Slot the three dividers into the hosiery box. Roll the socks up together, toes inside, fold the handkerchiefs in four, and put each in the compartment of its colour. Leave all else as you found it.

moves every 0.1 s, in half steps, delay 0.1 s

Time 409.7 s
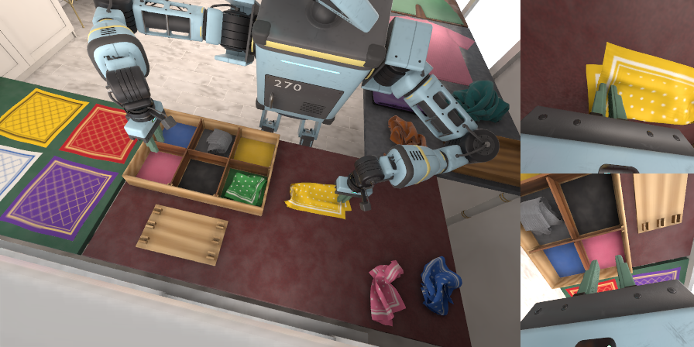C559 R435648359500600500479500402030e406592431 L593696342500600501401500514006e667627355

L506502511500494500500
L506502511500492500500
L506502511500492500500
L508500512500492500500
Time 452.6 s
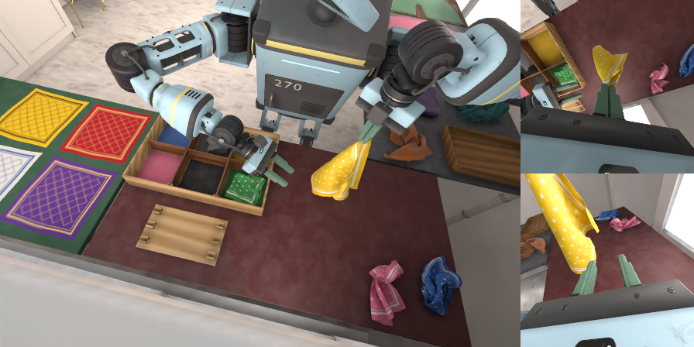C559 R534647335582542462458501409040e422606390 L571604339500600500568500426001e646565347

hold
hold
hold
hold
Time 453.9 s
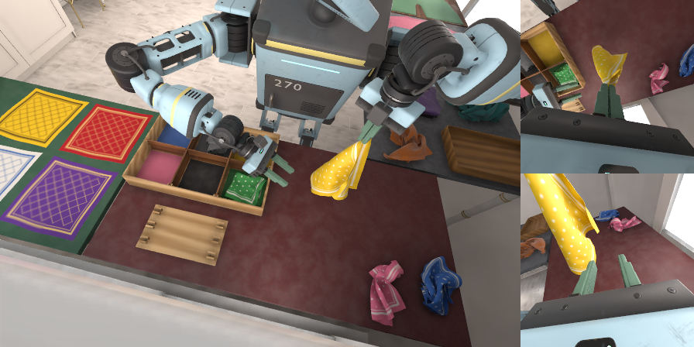C559 R534647335582542462458501409040e422606390 L571604339500600500568500426001e646565347

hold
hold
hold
R512502496
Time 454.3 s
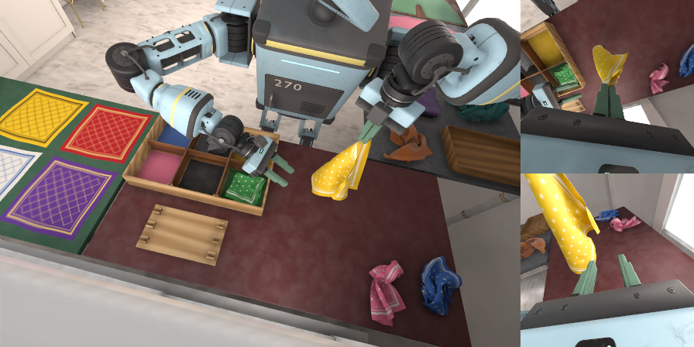C559 R534647335582542462458501409040e422606390 L571604339500600500568500426001e646565347

R526504493
R542508491500498500500
R552508488
R557508485499498502500
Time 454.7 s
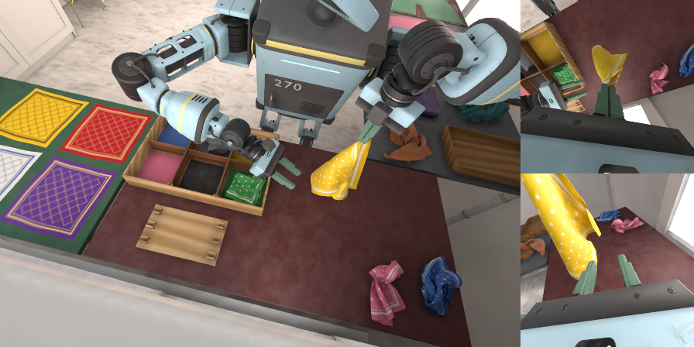C559 R541649334583542463459500409040e425611387 L571604339500600500568500426001e646565347

R557508485
R557508485500498500500
R557508485
R557508485498498499500
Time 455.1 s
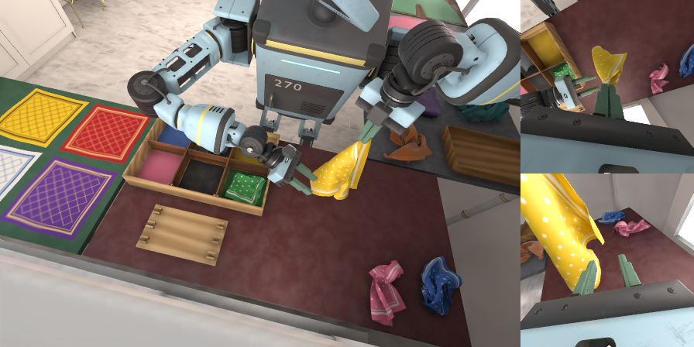C559 R554650331583543464461500408040e435617378 L571604339500600500568500426001e646565347

R554508487
R545506489500498500500
R531506493
R517502496
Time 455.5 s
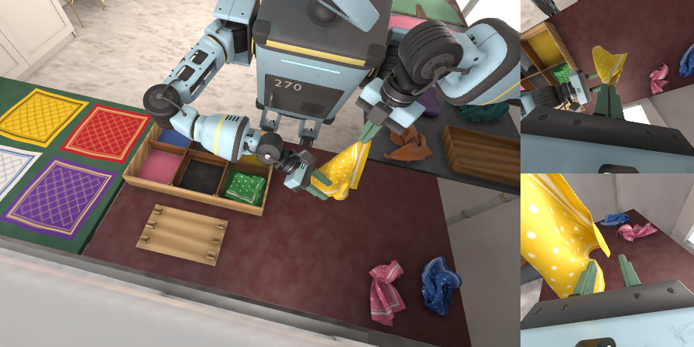C559 R565652328584542465462499408040e444622372 L571604339500600500568500426001e646565347

hold
hold
hold
hold
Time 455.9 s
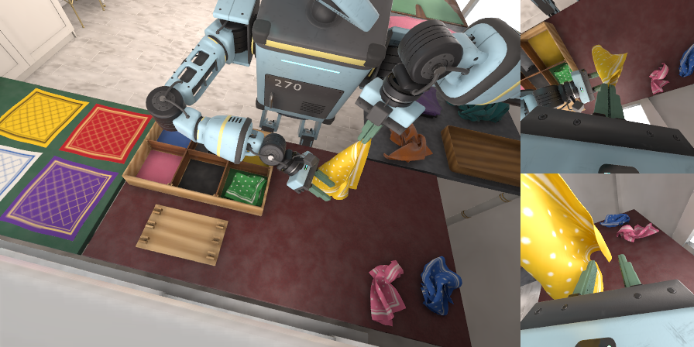C559 R566652328584542465462499408040e446622371 L571604339500600500568500426001e646565347

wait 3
R503502497
R508502495
R514504492
R515506489
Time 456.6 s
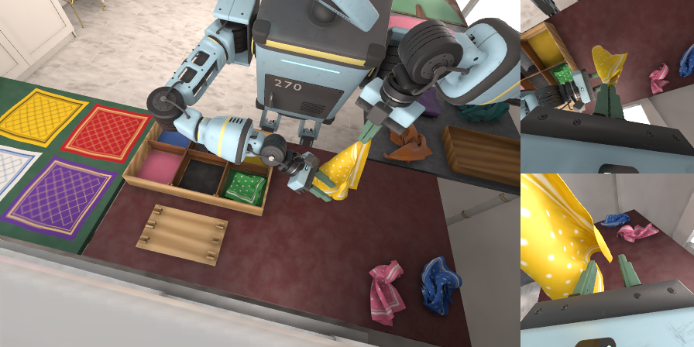C559 R567652327584542465462499407040e447623371 L571604339500600500568500426001e646565347

R518508487
R517506489
R514504492
R509504493
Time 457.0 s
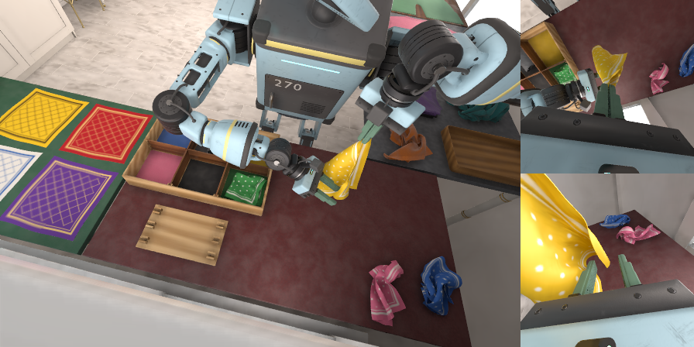C559 R570654325584542465462499407040e451623369 L571604339500600500568500426001e646565347

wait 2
R500500500
hold
R500500500500500500460
hold
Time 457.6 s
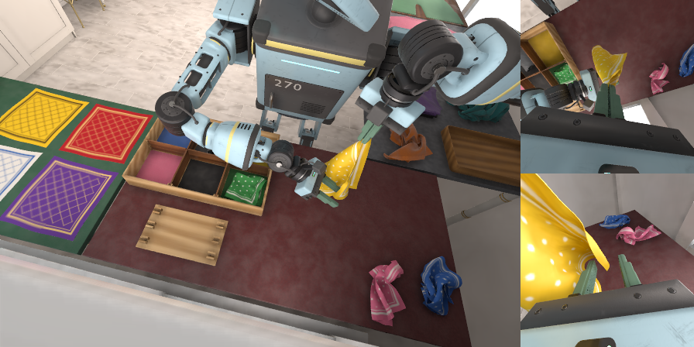C559 R572654324584542465462499408040e453624368 L571604339500600500568500426001e646565347

hold
hold
hold
hold
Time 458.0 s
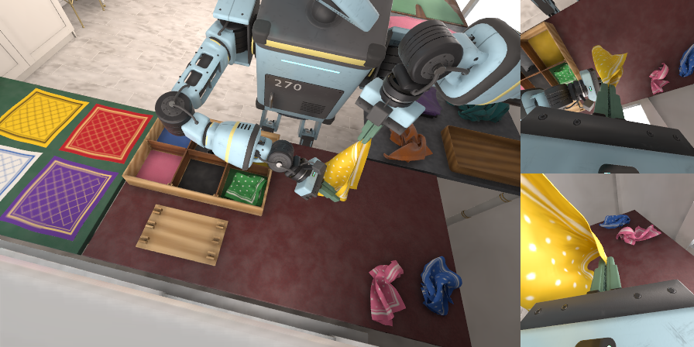C559 R572654324584542465462499408002e453624368 L571604339500600500568500426001e646565347

hold
hold
hold
hold
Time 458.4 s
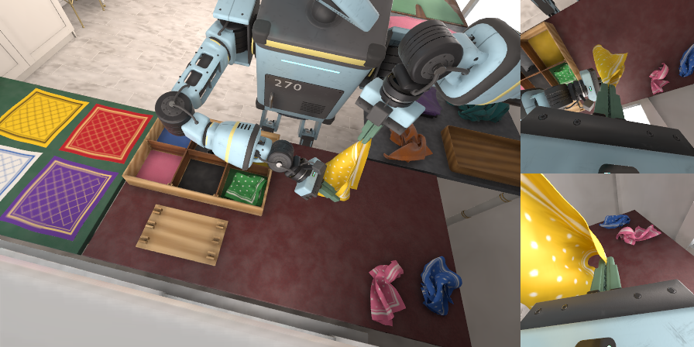C559 R572654324584542465462499408002e452624368 L571604339500600500568500426001e646565347

hold
hold
hold
R494496504502498505500 L506504496500506500500
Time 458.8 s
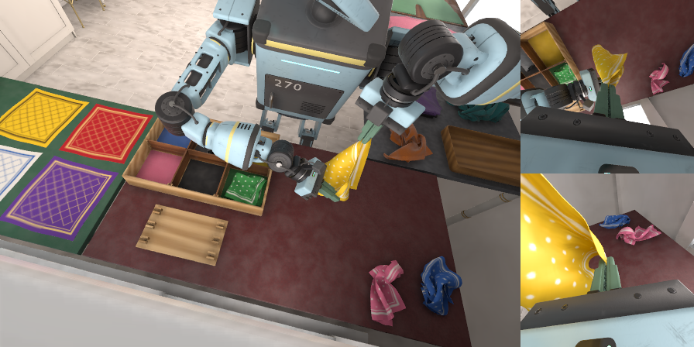C559 R572654324584542465462499408002e452624368 L571604339500600500568500426001e646565347

R484490507506498513500 L514508492500512500500
R475484510508496523500e494410487 L522514487500520500500
R467482513511494528500e496390488 L528518483500526500500
R463482514512494530500 L531520482500530500500
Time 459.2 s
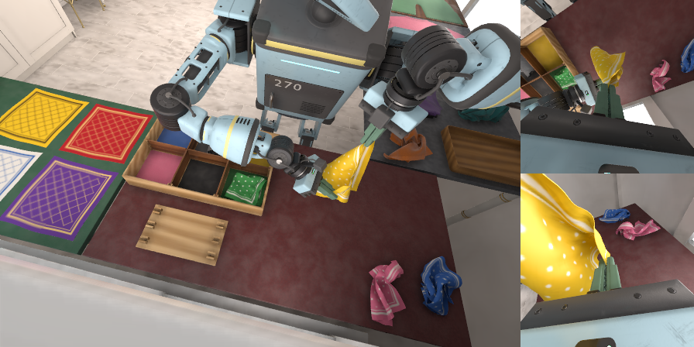C559 R568652325580551468463499407002e451613366 L573606338500600500561500420001e648567347

R462482515513494533500 L529520481498530499500
R464478516513494533500 L528518483498530499500
R464478516512494530500 L528520483500530500500
R466476515512494530500 L526522482500528500500
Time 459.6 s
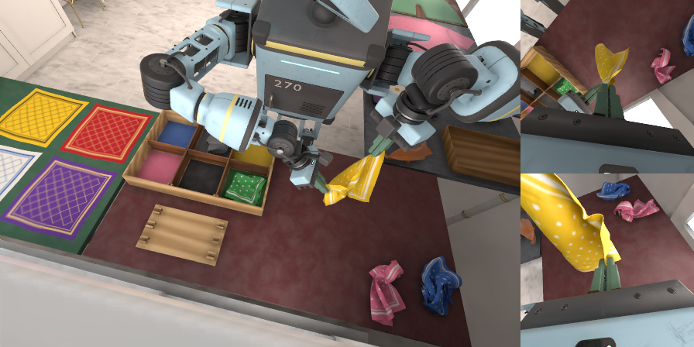C559 R559648328566571476467499406002e451594366 L580610334500600500541500409001e654573347

R471476515512494530500e519452501 L524524483498528499500
R476476512511494532500e526450499 L523526485500528500500
R477474510509496531500e528452500 L521528484500528500500
R479474511509496531500e535456498 L518530486500526500500
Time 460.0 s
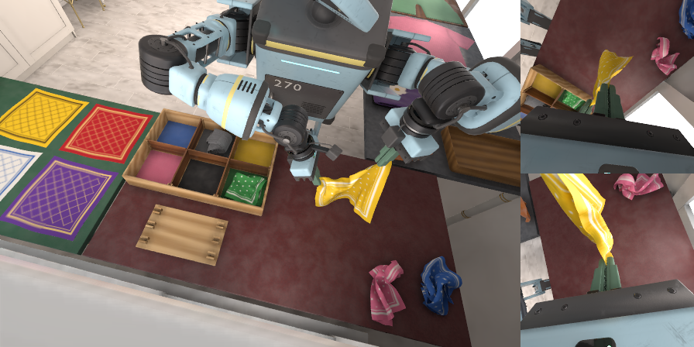C559 R552643331548586485471500404002e455584367 L585615330500600500520500402001e658579348

R481472510509494531500 L516528487498526499500
R481470510509494533500 L518530487498526499500
R481470510509494533500 L518532487500526500500
R483468511509496531500 L516530487500526500500
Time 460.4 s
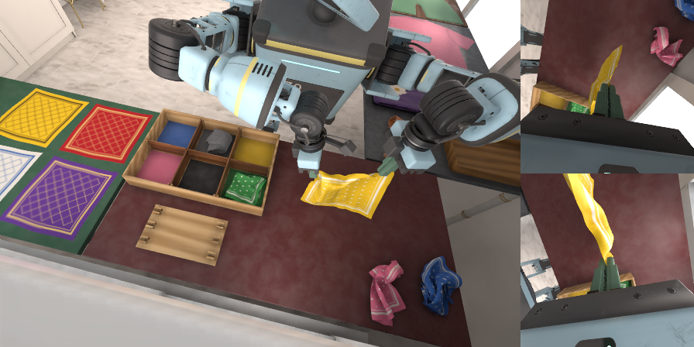C559 R548637333526596493475499403002e462575366 L589622327500600500500500400001e661583349

R483470511510496530500 L516530487500526500500
R484476507508496524500 L512524490498522499500
R490482505504496519500 L509516493498516499500
R495492502502498511500 L504508495
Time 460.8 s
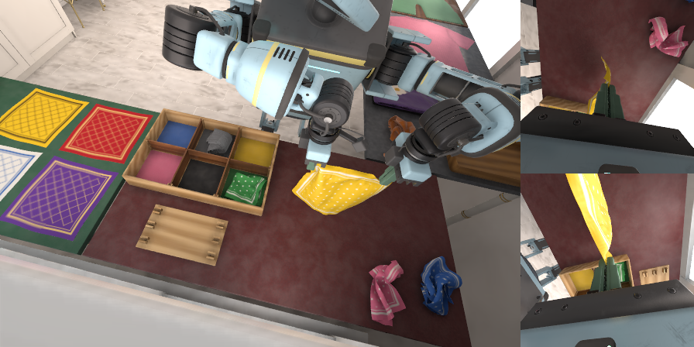C559 R544630335505600499478500403002e471568367 L592628325500600500482500402001e664587349

R497498501 Le503492503
Re501494503
hold
hold
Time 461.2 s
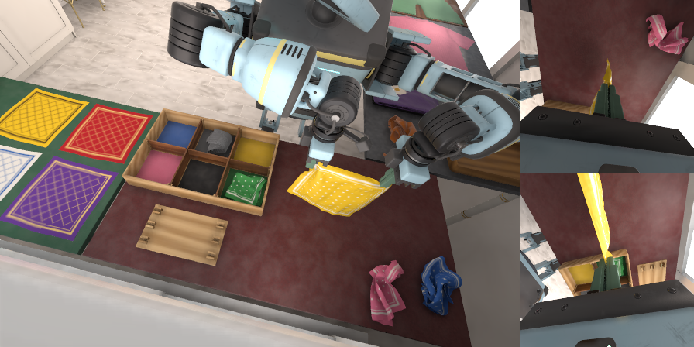C559 R543629335499600500478500402002e473567367 L593629324500600499479499402001e664587350

hold
hold
hold
hold
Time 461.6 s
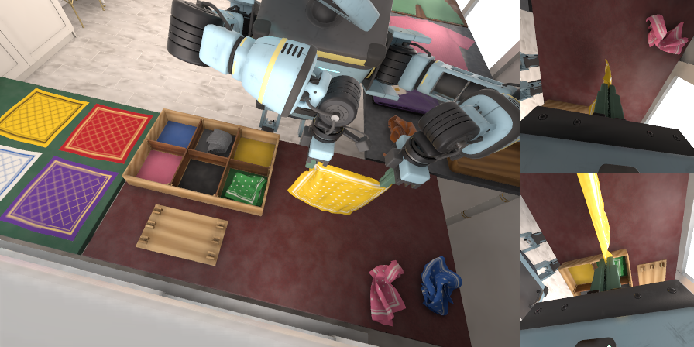C559 R543629335499600500478500402002e473566367 L593629324500600499479499402001e664587350

hold
hold
hold
hold
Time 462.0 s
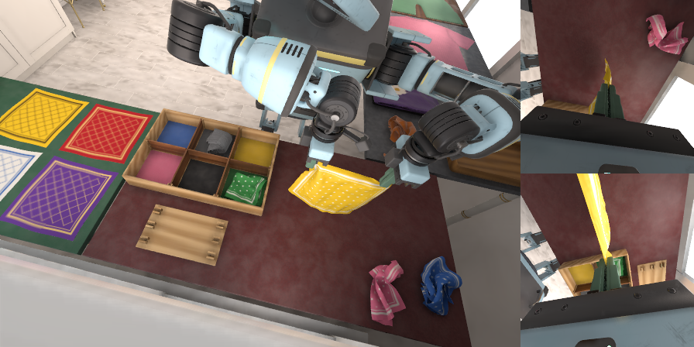C559 R543629335500600500478500402002e473566367 L593629324500600499479499402001e664587350

hold
hold
hold
hold
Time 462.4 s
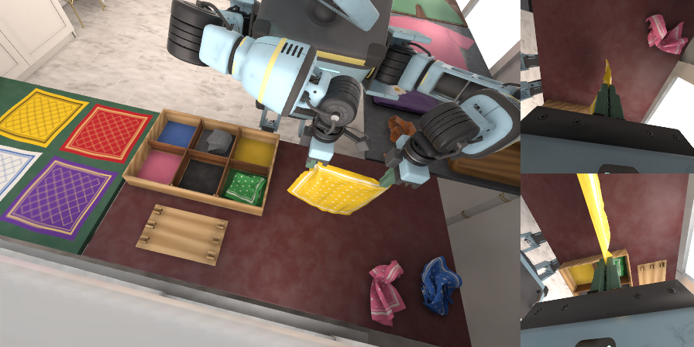C559 R543629335500600500478500402002e473566367 L593629324500600499479499402001e664587350

hold
hold
hold
hold
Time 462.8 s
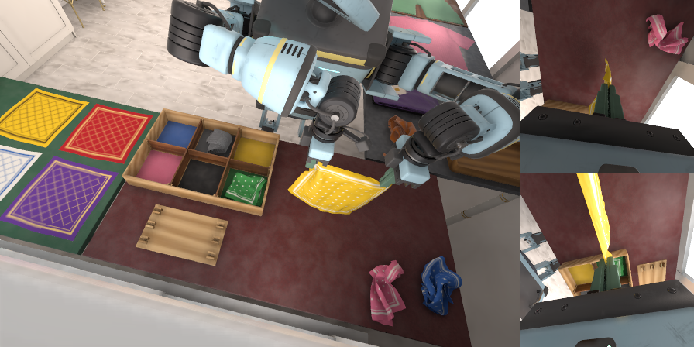C559 R543629335500600500478500402002e473566367 L593629324500600499479499402001e664587350

R504504512 L503506514502502501500
R508512529 L508510529
R511518545 L513516544
R513522554501500498500 L514522553
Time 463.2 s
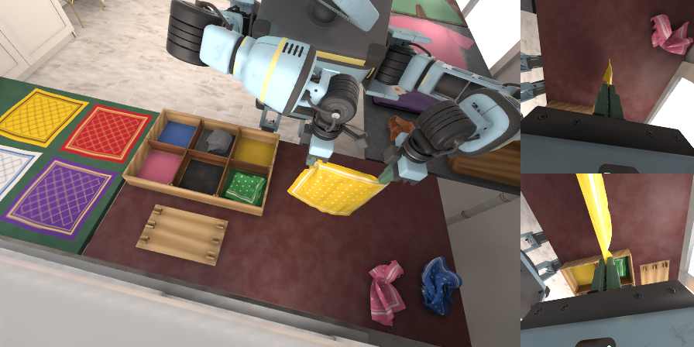C559 R544631339500600500478500402002e473566367 L594631328499600500478500402001e666587351

R511532545e497500501 L513532546
R507542526 L509542527503500499500
R500550496500500500500 L501550496
R494554470 L494554470
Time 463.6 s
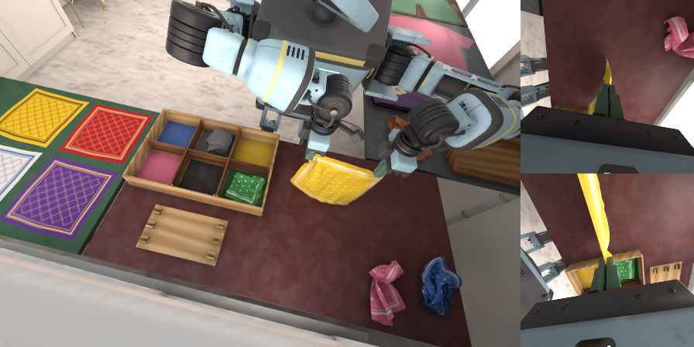C559 R546639347500600500478500402002e473567367 L596639336500600501478501402001e670591354

R491554458 L490554460
R489552455e506532485 L491552456e483514483
R489548455e507528488 L491550456498500499500e481512482
R489548455 L491548456e481514482
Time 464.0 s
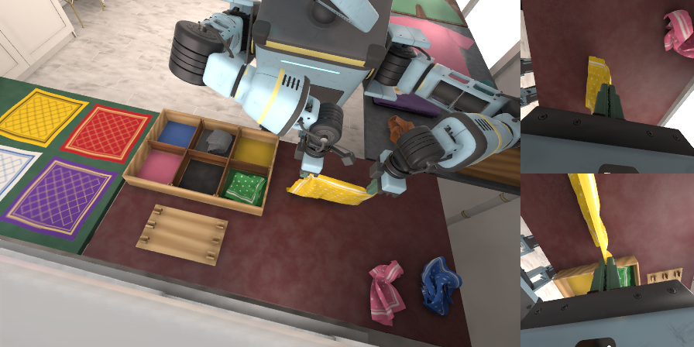C559 R544650338500600501478501402002e473575363 L594650327500600501478501402001e668595351

R489550455 L491550456
R490548453 L491550456
R490550453 L489550455
R489550455 L490548453
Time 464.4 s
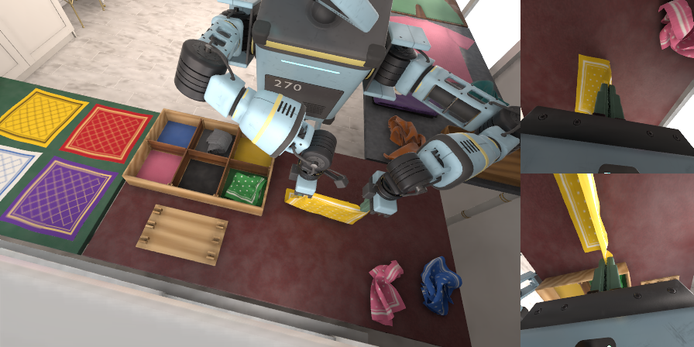C559 R542661328501600501478501402002e475582361 L592661317500600501478501402001e663599347

R487548454 L490548453
R488548453e518532492 L489548455
R490548453e520534493 L491548456
R490548453 L492548454
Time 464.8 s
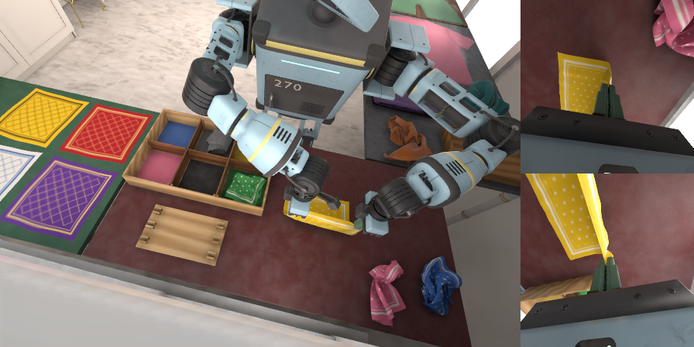C559 R540671318501600500478500402002e478591359 L589672307500600501478501402001e657604343

R488544453 L491544451
R487538450 L488536448498502499500e462512481
R487526456 L489524455
R491512467 L491512467
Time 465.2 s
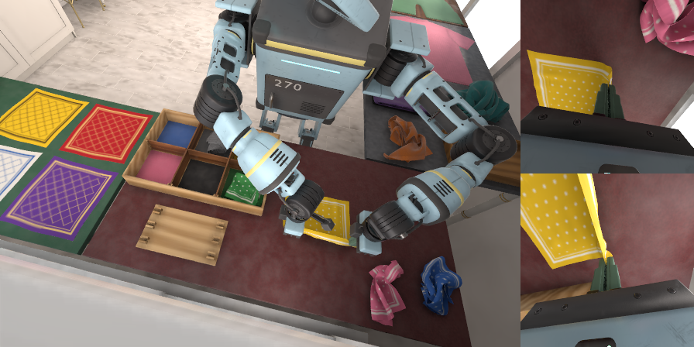C559 R537680307501600500478501402002e483600357 L587680296500600501478501403001e650608339

R496504481 L498506484
L500500494
R500500500
hold
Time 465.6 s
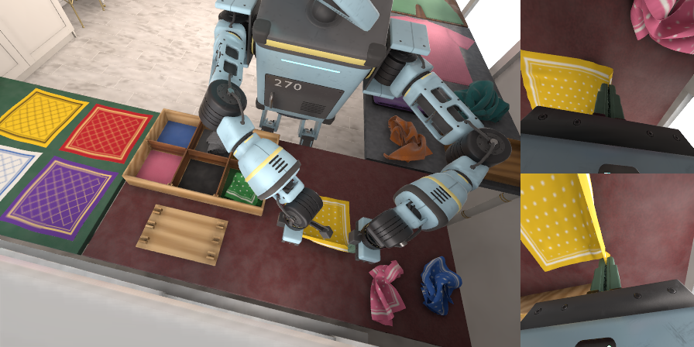C559 R537681304501600500479500402002e485603357 L586681293500600501478501403001e647609337

L501500503
R500498506 L502496507
R501496513497502501500 L502494516
R504492519495502502500 L505490526498500499500
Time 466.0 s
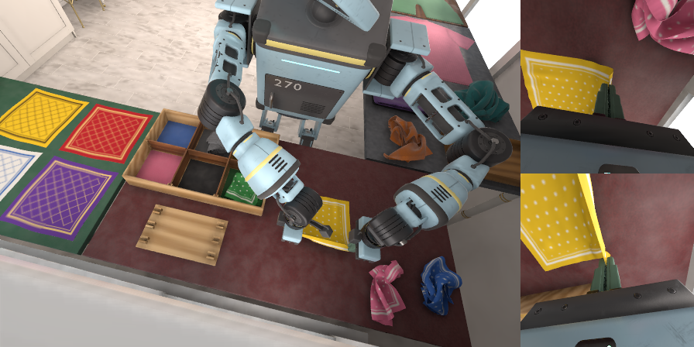C559 R537681305501600500478500402002e485603357 L586681294500600501478501403001e647609337

R505490526 L507488533497502501500
R504490527496502500500 L507488537497502501500
R506492528496502500500 L505488536
R504492527495502502500e490472503 L505488536498502499500
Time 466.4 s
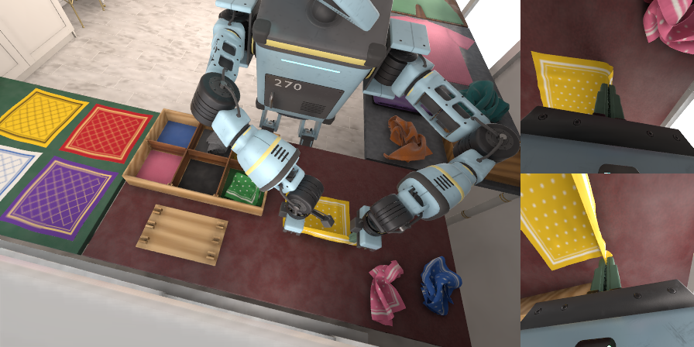C559 R538679310500600496477496403002e481599357 L588679301500600499477499403001e652608340

R504492527495502502500 L505488536
R506490530496502500500 L507488537498502499500e521488512
R504492529496502500500 L506488534e521486512
R504496527495500502500 L505492536499502502500
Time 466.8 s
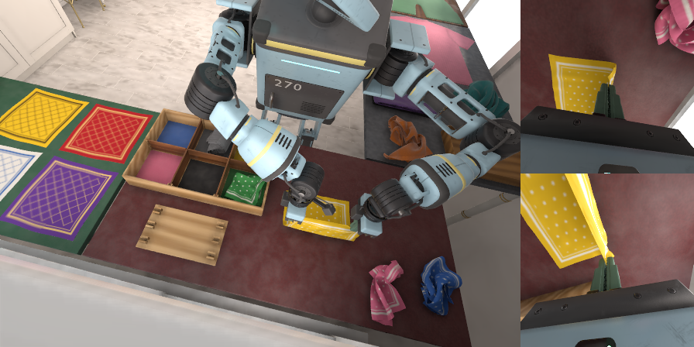C559 R539678317499600492475492403002e479594358 L589676309500600497476497403001e657606343

R506498528495500502500 L505496536499502502500
R507502531493502502500 L505502536497502501500
R507510533493502502500 L505508536
R504514534490502503500 L503512536498502499500
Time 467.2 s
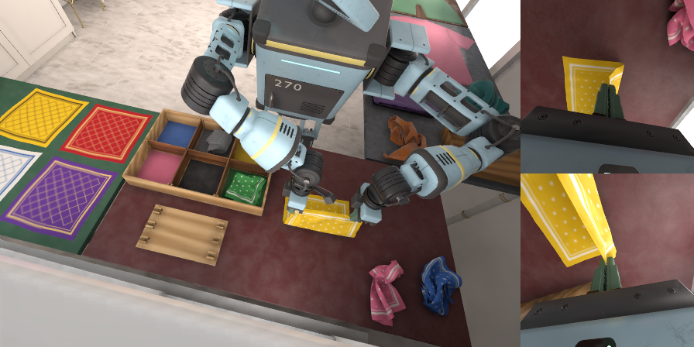C559 R540678323497599487474487404002e478590359 L591676317499600495475495403001e661606346

R505514532490502503500e506484502 L504516534498502499500
R507514531491500501500e513486501 L506518534497502501500
R507518531493500502500 L506518534497502501500
R506520530493502502500 L505520532497502501500
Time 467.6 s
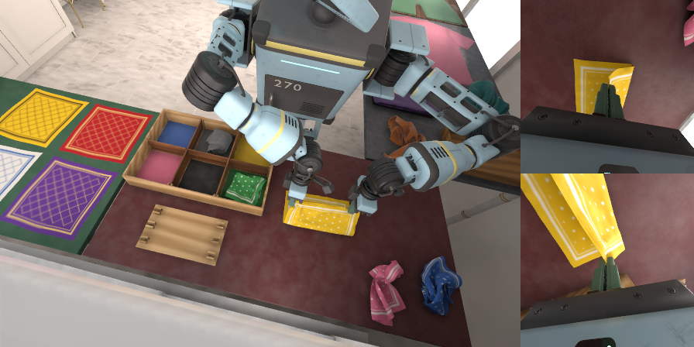C559 R541682331496598480474480406002e480587359 L592680326499600493473493404001e665608349

R504524527491502501500 L504524529496502500500
R505526526490502503500 L504526527496502500500
R505526526492502503500 L504526527496502500500e506506507
R505526526493500502500 L504528527
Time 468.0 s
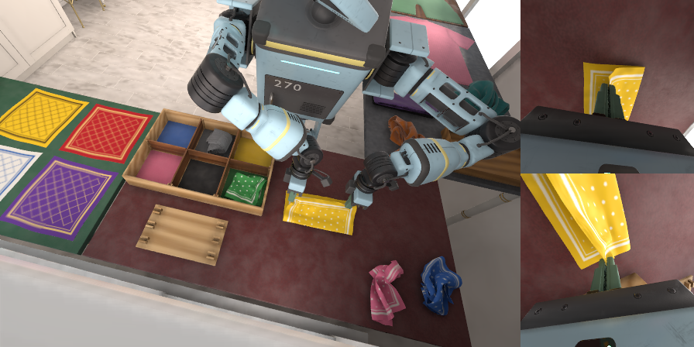C559 R542687336494596474473474407002e482588358 L593684331498600490472490404001e667610350

R504526523491500501500 L503528527496502500500
R503528525489500502500 L503528525
R504524523489502502500e512524496 L504528523497500501500
R504520519490502503500e506530496 L504524519497500501500
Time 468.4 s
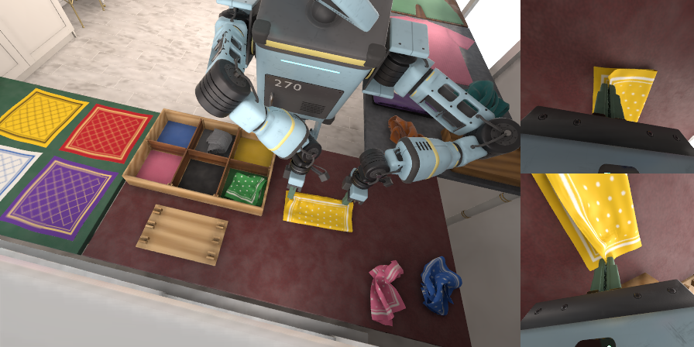C559 R543692342493594468473467410002e486591358 L593690337498599488472488405001e668612351

R501516513493500502500e503528497 L501518513
Re503514499
R499502502497500501500 L501504503
hold
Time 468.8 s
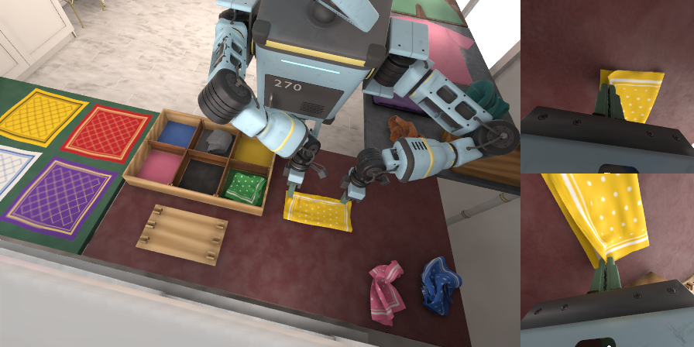C559 R543695344492593463473462411002e487596357 L594694339497599487472487405001e668615352

L500500500
hold
hold
R499500502 L500502500
R500502504
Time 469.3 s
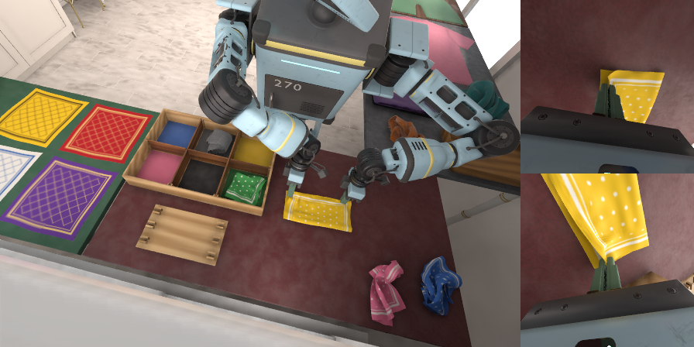C559 R543695344492593463473462411002e487596357 L594694339497599487472487405001e668615352

R501502509 L501504503497500501500
R502502511 L500504504
R502502511 L502504505
R501504509502500501500 L501504503
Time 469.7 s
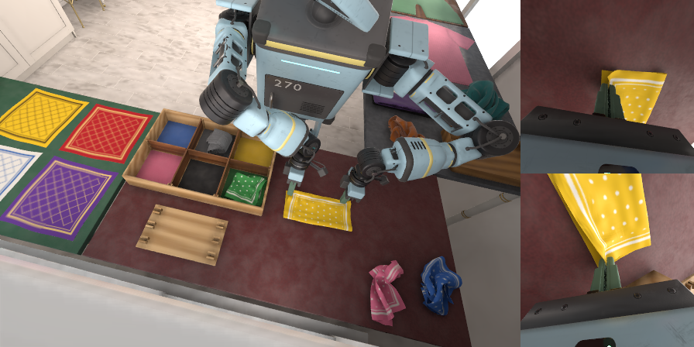C559 R543695346492593463473462411002e488596357 L594695340497599486472485405001e668615352

R499504508
L499502502
R501500503
hold
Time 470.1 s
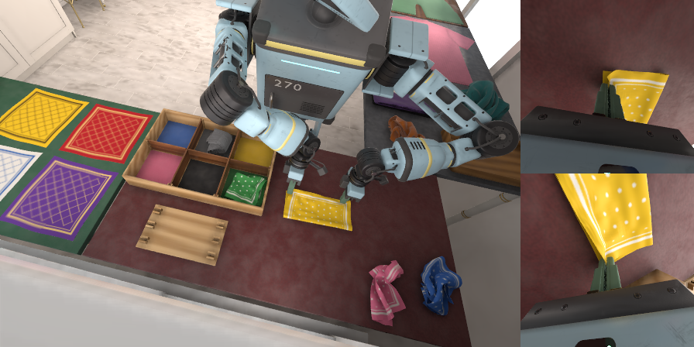C559 R543696348491593464473463411002e488597357 L594695340497599486472485405001e668616353

R500500500
hold
R499496502500500500523 L500496500500502500523
R503486510 L502486507
R502474516500500500520 L504474512
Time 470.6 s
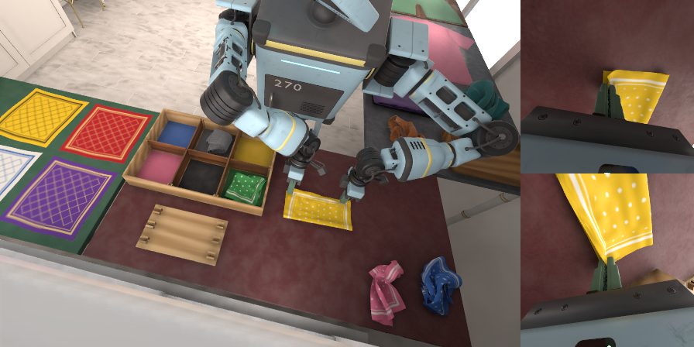C559 R543696348491593464473463411010e488597357 L594695340497599486472486405006e668615353

R500460523 L501462515500504500500
R491452522503498499500 L495458513503510499503
R473450513507496498500 L487464501505520498500
R460454504510496497500 L480474490506528496503
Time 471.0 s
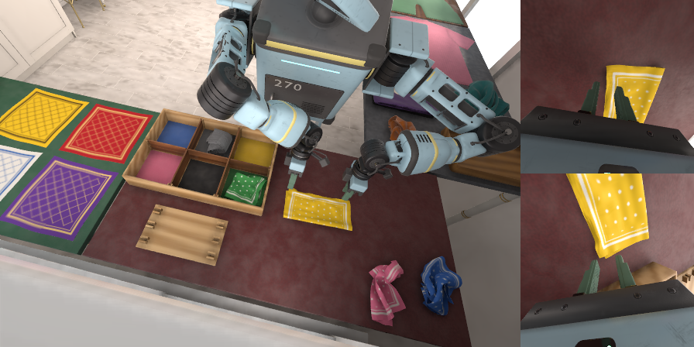C559 R542686353492593465474465410030e483589358 L594686343496599487466487407027e670612353

R455456500511498498500 L477478487506532496500e479478477
R453458499511498500500 L478478490506534496503
R455456500511496498500e439458524 L479476488506534496500
R455456500511496498500 L479476488506532496503
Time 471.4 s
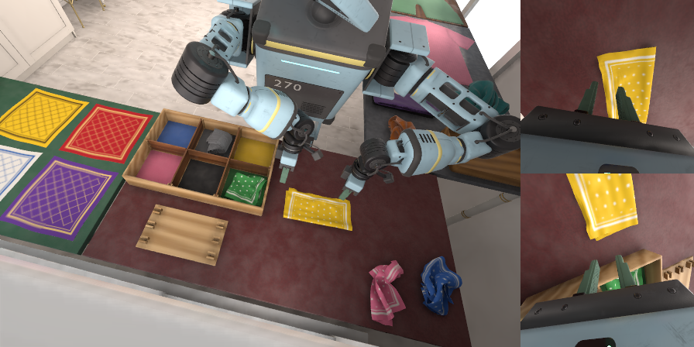C559 R533678353494596472475471408030e472583361 L590682341497600492447491416033e666608349

R453454499511496498500 L477476487505532498500
R452458501511496498500 L478478490505534498500
R455456500509498499500 L479476488506534496500
R452458501509498499500 L478480490506532496504
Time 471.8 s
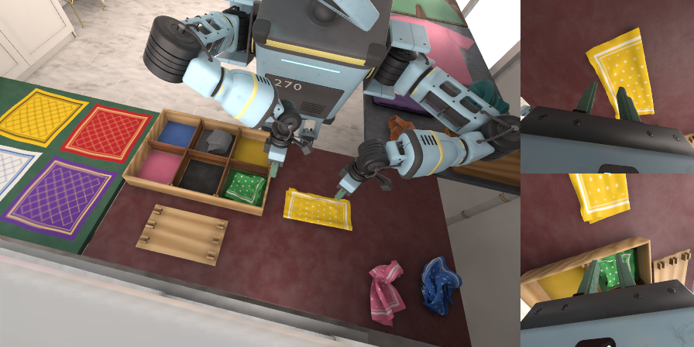C559 R523668353496598480477480405030e458575368 L585677339498600497427496432036e661605346

R448466501509498499500 L480484490503528497500
R442474499509498499500e446486539 L479490492503528499500
R438482500 L481496495501526498500
R437488502504500500500 L482500495500524500500
